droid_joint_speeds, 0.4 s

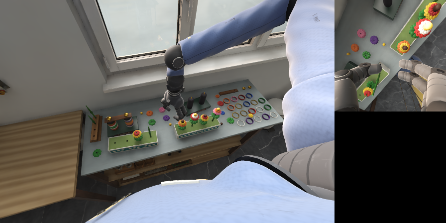R joints 98 39 -118 128 -68 -9 -37, 558 -172 980, 0 1 -100, -84 -54 -1, 38, tips 0 -31 159, 15 29 160, -15 30 161. Torso joints 851. Base. Head -15 55. Camera 127 -25 1655, 55 -15 -82, -26 -97 0

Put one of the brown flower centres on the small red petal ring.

[0.10, 0.48, -0.12, -0.02, 0.02, 0.02, -0.64, 0.75, 0.000, 0.000, 0.000, 0.000, 0.000, 0.000, 0.000, 0.000, 0.000, -0.004, 0.000, 0.000, 0.000, 0.00, 0.00]
